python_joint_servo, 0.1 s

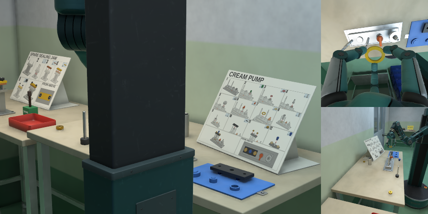R joints 63 50 95 18 -107 164, 345 -456 1088, -1 0 -100, -81 59 0, 47, tips 0 -30 152, 28 16 152, -28 16 152. Torso joints 683. Base. Camera -934 682 1397, 72 -66 -22, -67 -74 0
arm.servo_j([1.103, 0.875, 1.652, 0.311, -1.875, 2.856])
arm.gripper.move(0.047)
arm.move_thumb(0.000, -0.030, 0.152)
arm.move_index(0.028, 0.016, 0.152)
arm.move_middle(-0.028, 0.016, 0.152)
torso.move(0.683)
base.move(0.000, 0.000, 0.000)

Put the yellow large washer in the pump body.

arm.servo_j([1.041, 0.895, 1.555, 0.300, -1.791, 2.838])
arm.gripper.move(0.032)
arm.move_thumb(0.000, -0.024, 0.151)
arm.move_index(0.020, 0.012, 0.150)
arm.move_middle(-0.020, 0.011, 0.150)
